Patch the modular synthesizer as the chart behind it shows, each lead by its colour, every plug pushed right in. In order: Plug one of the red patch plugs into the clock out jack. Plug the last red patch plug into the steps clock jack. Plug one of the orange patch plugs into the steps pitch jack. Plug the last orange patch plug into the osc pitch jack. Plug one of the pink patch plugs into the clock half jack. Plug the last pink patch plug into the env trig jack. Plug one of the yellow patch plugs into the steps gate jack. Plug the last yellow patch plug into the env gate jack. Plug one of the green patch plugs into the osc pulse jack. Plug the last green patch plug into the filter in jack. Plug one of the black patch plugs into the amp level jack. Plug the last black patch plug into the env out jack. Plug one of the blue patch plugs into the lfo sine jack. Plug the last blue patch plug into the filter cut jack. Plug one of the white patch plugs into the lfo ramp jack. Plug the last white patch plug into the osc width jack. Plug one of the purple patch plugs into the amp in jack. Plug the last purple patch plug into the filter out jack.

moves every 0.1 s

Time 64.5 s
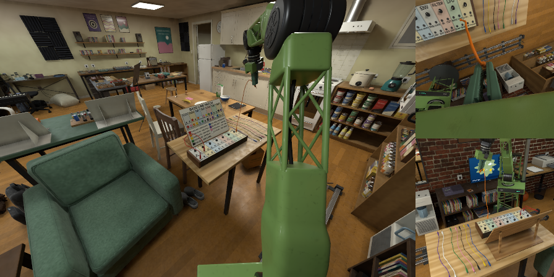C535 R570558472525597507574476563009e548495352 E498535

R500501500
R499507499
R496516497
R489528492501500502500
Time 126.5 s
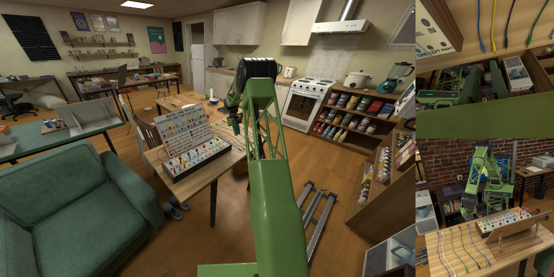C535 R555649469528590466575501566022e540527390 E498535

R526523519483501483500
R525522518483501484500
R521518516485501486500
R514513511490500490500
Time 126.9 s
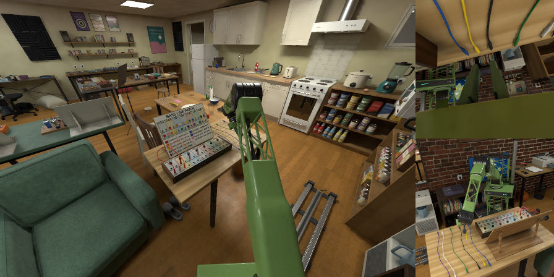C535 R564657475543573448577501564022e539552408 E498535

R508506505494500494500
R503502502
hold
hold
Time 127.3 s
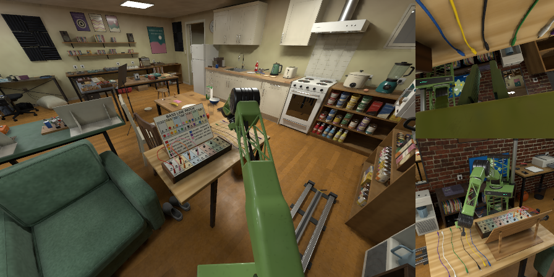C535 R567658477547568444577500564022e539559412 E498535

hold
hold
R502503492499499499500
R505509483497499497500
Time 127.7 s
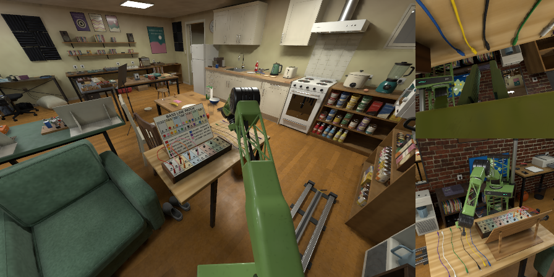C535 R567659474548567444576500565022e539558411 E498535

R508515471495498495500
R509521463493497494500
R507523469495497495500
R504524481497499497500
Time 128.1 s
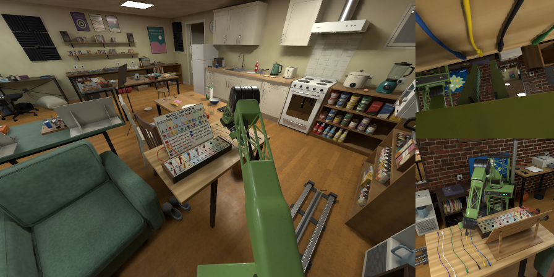C535 R570669461555559441574500568022e538557410 E498535

R502518491498500498500
R501511498
R500505500
hold
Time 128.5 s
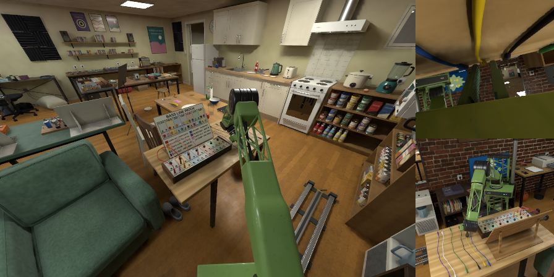C535 R571673460556557440574500568022e538560412 E498535

hold
hold
R499503501500500501496
R498504501500501501478
R498503501
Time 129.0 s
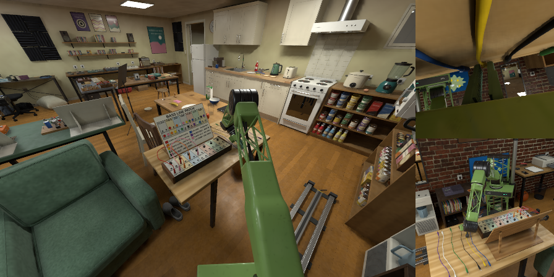C535 R570674460555558439574500567013e538560412 E498535

hold
hold
hold
hold
R500497500
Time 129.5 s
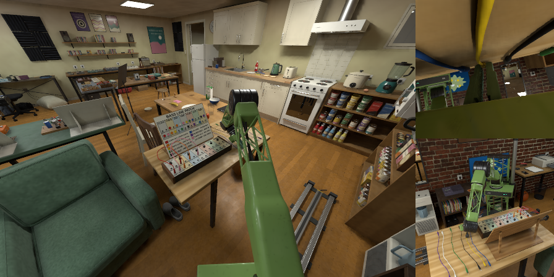C535 R570674460555558439574500567009e538561413 E498535

R500492500
R499483502501500501500
R496475506502500501500
R488467515505499503500
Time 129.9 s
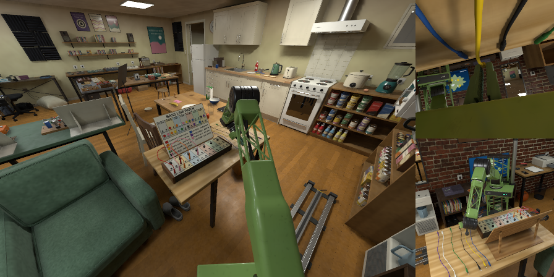C535 R569665462554560441574500567009e538556410 E498535

R479463525509499506500
R473460533512499508500
R469459539514498509500
R465459542515498510500
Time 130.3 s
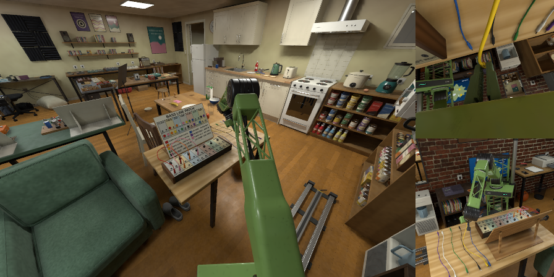C535 R556648478547576455573496568009e534547405 E498535

R464458543515498510500
R464458545516498509500
R464458546517497509500
R464457546518497509500
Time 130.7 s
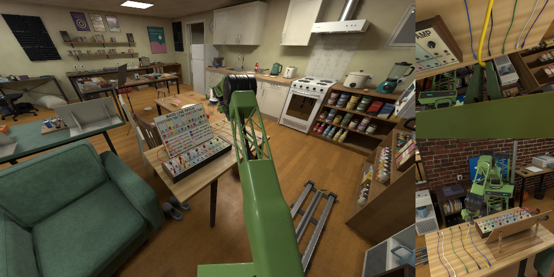C535 R543631495538588473572490569009e529543401 E498535

R464456546519497508500
R464456546519497507500
R464456546519496507500
R468457542518496507500
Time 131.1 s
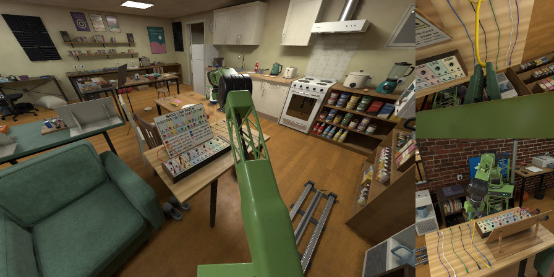C535 R525609517527596503570478568009e524543401 E498535

R473458537516497506500
R479458530515498505500
R483461523513498504500
R490461513511498504500
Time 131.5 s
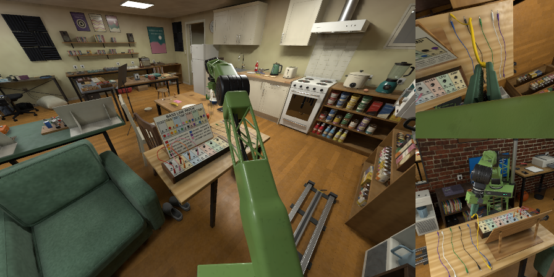C535 R518593528521595521569470565009e521543401 E498535

R496464506509498503500
R504466498507499502500
R509468491505500501500
R515469483
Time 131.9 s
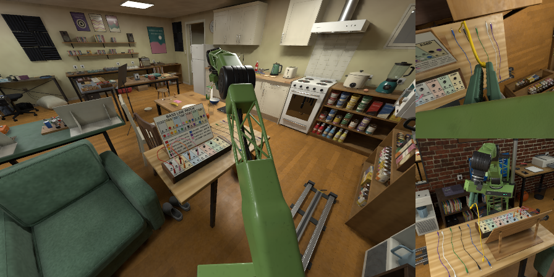C535 R519577527518593532569465563009e523534394 E498535

R519472475
R523475466498501500500
R526477457496502499500
R526482450495502499500
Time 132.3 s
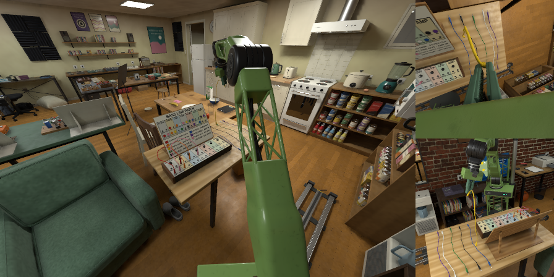C535 R529566511519594529570466563009e529517380 E498535

R525485444494502499500
R522486441493502498500
R518488441492502498500
R513490443493502498500
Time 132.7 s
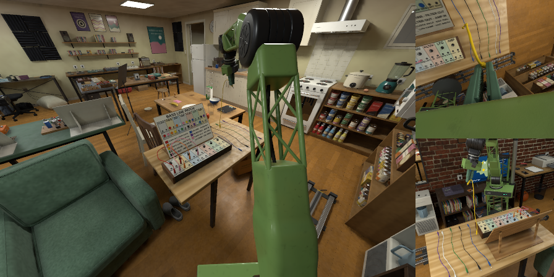C535 R538561485522595520571470564009e534500360 E498535

R510491446494502499500
R506493450494502499500
R503495455495502499500
R499497459496501499500
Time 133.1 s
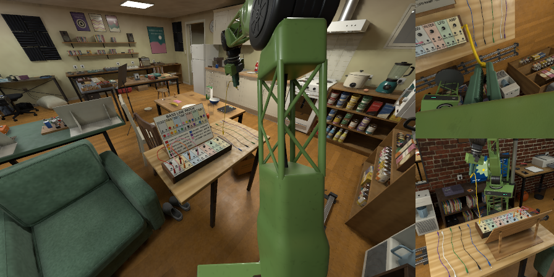C535 R540558466524596514572473564009e535489342 E498535

R496497463496501499500
R495498468
R494500473498501500500
R495500477498501500500
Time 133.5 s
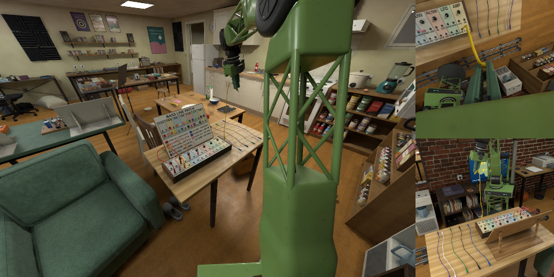C535 R538558452525596510573475564009e535483331 E498535

R496500483
R497500489499500500500
R498500493499500500500
hold
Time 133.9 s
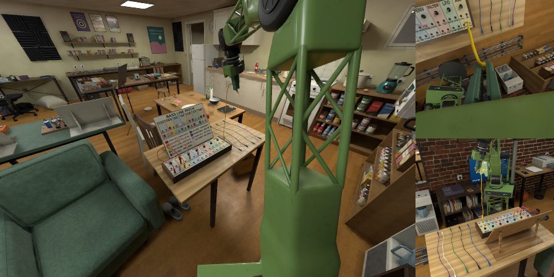C535 R537558446525596508573476564009e534482327 E498535

R500500500
hold
hold
hold
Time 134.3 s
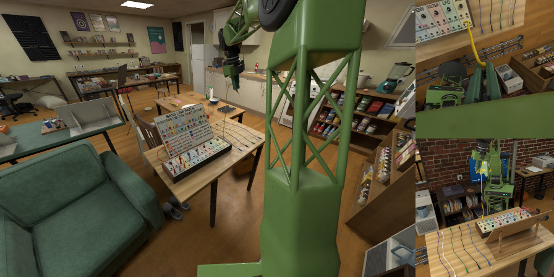C535 R537558446525597508573476564009e534482327 E498535

R501500501 B499501500
R502500502 B498502500
R504500502 B497503501
R506500503 B497504502
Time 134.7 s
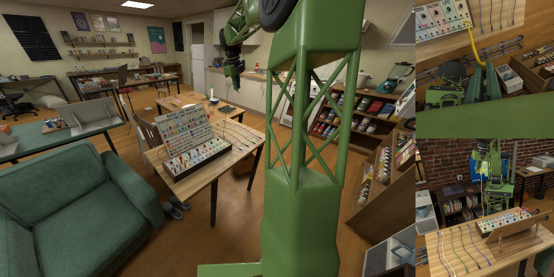C535 R538558447525597508573476564009e535482328 E498535

R507500505 B496505502
R509500506500501500500 B495506502
R512499506 B494507502
R512500508 B493508503
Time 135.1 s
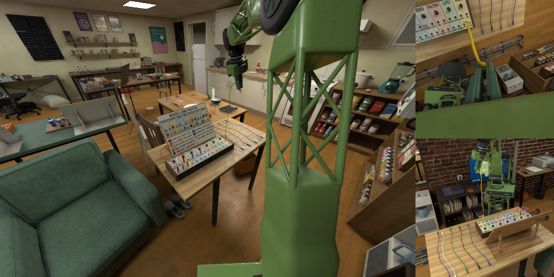C535 R543558449525597508574476563009e537483330 E498535

R513500508 B492510503
R514500509500501499500 B491511503
R516500509 B491511503
R517501510 B491511504
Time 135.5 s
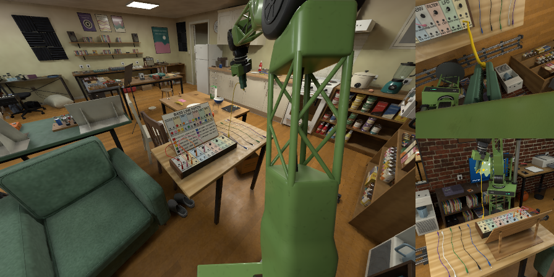C535 R548558453526596507574476563009e538484333 E498535

R518500510500501500500 B490512504
R518499509 B490513504
R518500510 B490513504
R518501511500501500500 B490512504
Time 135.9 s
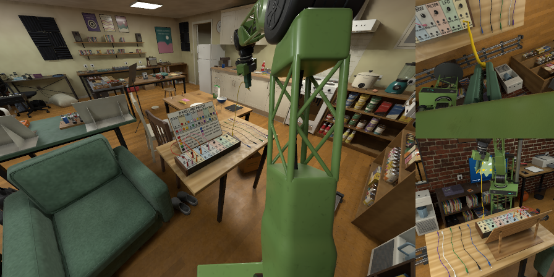C535 R557558458525596507575476562009e542486338 E498535

R519500510 B490513504
R519500510 B490513504
R517500509 B490512504
R518500509501501500500 B491512504
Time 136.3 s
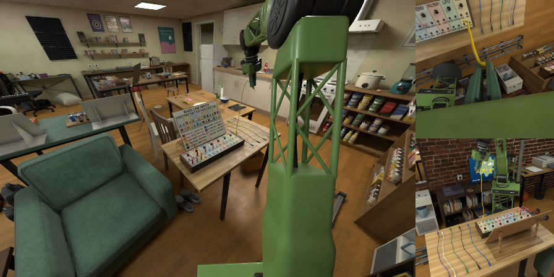C535 R565558462525597507575476561009e545489342 E498535

R517500509 B492512504
R515500508500501500500 B492511504
R514500507 B492509503
R513500507 B493509503
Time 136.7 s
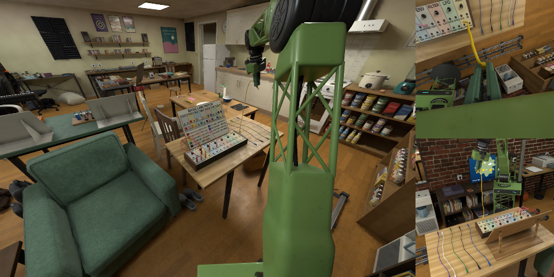C535 R572558465525597507576476560009e548491346 E498535

R512500505 B495508502
R508501505 B495507502
R509500504500501500500 B496506502
R506499503 B496504502
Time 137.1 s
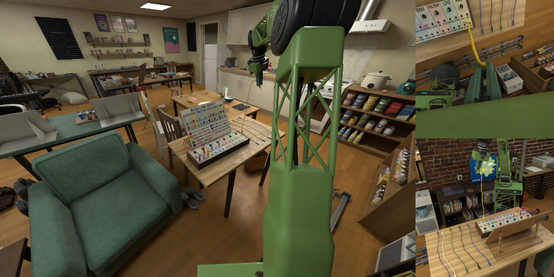C535 R575558467525597507577476560009e550492348 E498535

R504500502 B497503501
R503499500
hold
hold
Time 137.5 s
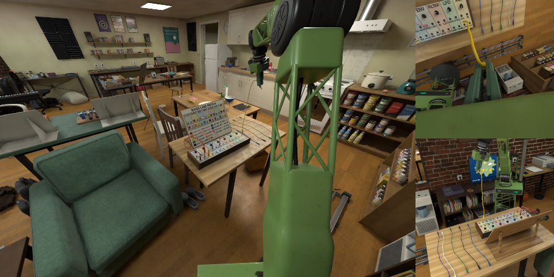C535 R576558467525597506577476560009e550493348 E498535

hold
R500501500
hold
hold
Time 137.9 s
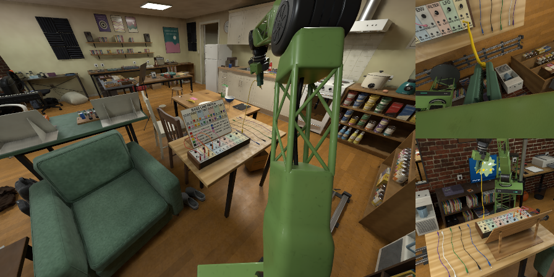C535 R577558467525597506577476559009e550492348 E498535

hold
hold
hold
R499507499
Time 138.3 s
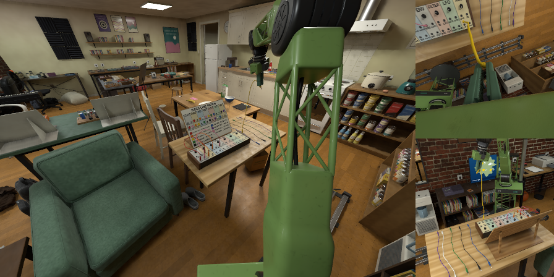C535 R577558467525597506577476560009e550492348 E498535

R496516497
R489528493501500502500
R481538488503500504500
R472543484504499506500
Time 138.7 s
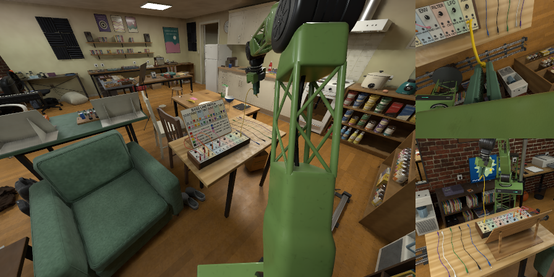C535 R571572463522597509577477559009e549491345 E498535

R464544481505499508500
R458542477507499510500
R454539474508499512500
R452539474509499513500
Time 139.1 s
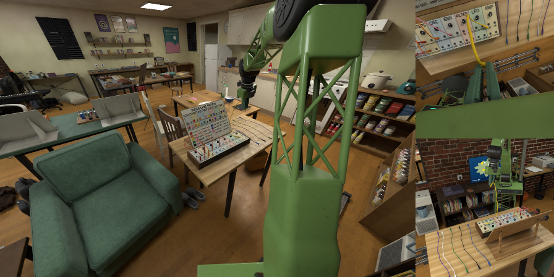C535 R552590454507598520580482558009e545485336 E498535

R451540476509499514500
R451539476509498514500
R452539478508498513500
R460534482507499512500
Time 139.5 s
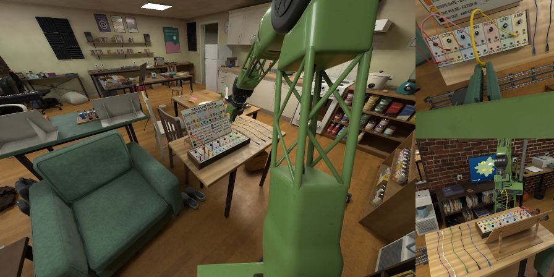C535 R531608444489594532581490558009e541482329 E498535

R466529485507499510500
R470525487506499509500
R476522490505499508500
R482519491504499506500
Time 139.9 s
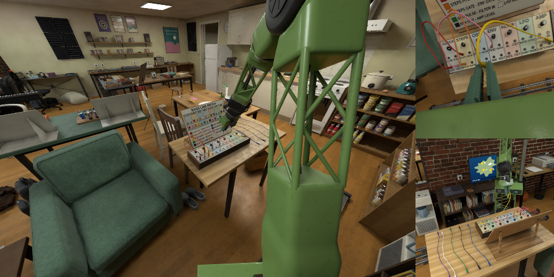C535 R519619439477589540582495558009e538482329 E498535

R483518491503499505500
R484517492503500505500
R487516492503500504500
R490516492502499504500
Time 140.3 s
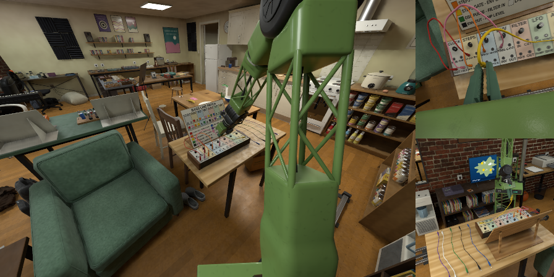C535 R514625435472586544582497558009e537484332 E498535

R491517491502499503500
R493518490502500503500
R493518489502500503500
R494520490502500503500
